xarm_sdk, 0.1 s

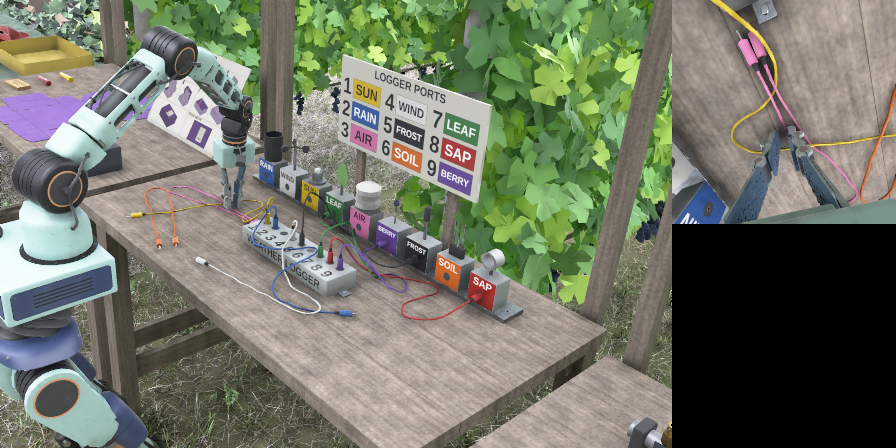R 589 219 22, 2 11 -99, -99 12 -1, 16. Base. Camera -453 -1362 922, 60 66 -45, 76 -65 5
arm.set_servo_cartesian([589.3, 218.6, 22.4, -179.7, 6.4, -97.0])
arm.set_gripper_position(96)
base.move(0.0, 0.0, 0.0)

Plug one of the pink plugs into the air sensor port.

arm.set_servo_cartesian([589.3, 217.5, 19.4, -179.7, 6.4, -97.0])
arm.set_gripper_position(3)
base.move(0.1, 0.0, 0.0)
